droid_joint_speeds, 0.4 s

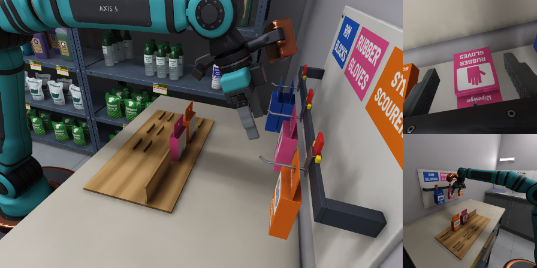R joints 25 14 72 1 66 -2, 823 -358 231, 42 -19 -89, 40 92 0, 84. Camera 643 -777 481, 14 82 -55, 99 -12 6

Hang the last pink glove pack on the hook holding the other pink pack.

[0.00, 0.00, 0.00, 0.00, 0.00, 0.00, 0.24]
